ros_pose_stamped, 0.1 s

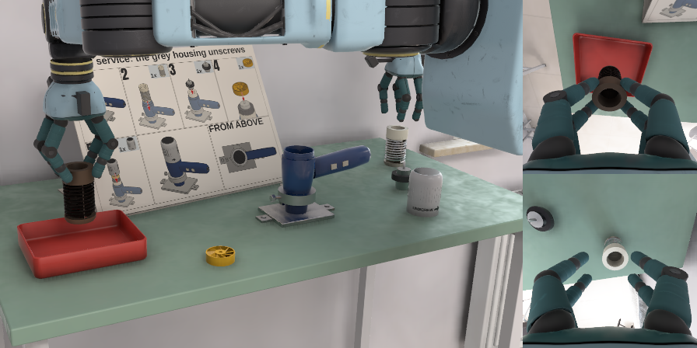R 601 -329 125, 0 0 -100, 96 -27 0, 55, tips 18 -36 130, 19 36 130, -19 35 131, -19 -35 131. L 512 428 140, 0 0 -100, 0 -100 0, 27, tips 19 21 130, 19 -22 131, -19 -23 131, -19 22 131. Base. Camera -477 777 477, 78 -54 -32, -56 -83 3
right_pose: {position: {x: 0.6007, y: -0.3291, z: 0.1253}, orientation: {x: 0.797, y: 0.604, z: 0.000, w: 0.002}}
right_gripper: {position: 0.0550}
right_thumb: {thumb_x: 0.0183, thumb_y: -0.0356, thumb_z: 0.1305}
right_index: {index_x: 0.0186, index_y: 0.0357, index_z: 0.1305}
right_middle: {middle_x: -0.0186, middle_y: 0.0349, middle_z: 0.1306}
right_ring: {ring_x: -0.0186, ring_y: -0.0355, ring_z: 0.1310}
left_pose: {position: {x: 0.5121, y: 0.4278, z: 0.1403}, orientation: {x: 1.000, y: 0.000, z: -0.001, w: 0.000}}
left_gripper: {position: 0.0272}
left_thumb: {thumb_x: 0.0187, thumb_y: 0.0213, thumb_z: 0.1303}
left_index: {index_x: 0.0186, index_y: -0.0221, index_z: 0.1307}
left_middle: {middle_x: -0.0186, middle_y: -0.0231, middle_z: 0.1309}
left_ring: {ring_x: -0.0186, ring_y: 0.0219, ring_z: 0.1308}
base: {forward: 0.0000, left: 0.0000, turn_left: 0.000}

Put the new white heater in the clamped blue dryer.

right_pose: {position: {x: 0.6027, y: -0.3307, z: 0.1226}, orientation: {x: 0.797, y: 0.604, z: 0.000, w: 0.001}}
right_gripper: {position: 0.0554}
right_index: {index_x: 0.0186, index_y: 0.0369, index_z: 0.1304}
right_middle: {middle_x: -0.0186, middle_y: 0.0352, middle_z: 0.1306}
right_ring: {ring_x: -0.0186, ring_y: -0.0358, ring_z: 0.1310}
left_pose: {position: {x: 0.5121, y: 0.4275, z: 0.1360}, orientation: {x: 1.000, y: 0.000, z: -0.002, w: 0.000}}
left_gripper: {position: 0.0124}
left_thumb: {thumb_x: 0.0184, thumb_y: 0.0125, thumb_z: 0.1276}
left_index: {index_x: 0.0196, index_y: -0.0071, index_z: 0.1257}
left_middle: {middle_x: -0.0176, middle_y: -0.0063, middle_z: 0.1250}
left_ring: {ring_x: -0.0176, ring_y: 0.0069, ring_z: 0.1258}
base: {forward: -0.0001, left: 0.0000, turn_left: 0.000}
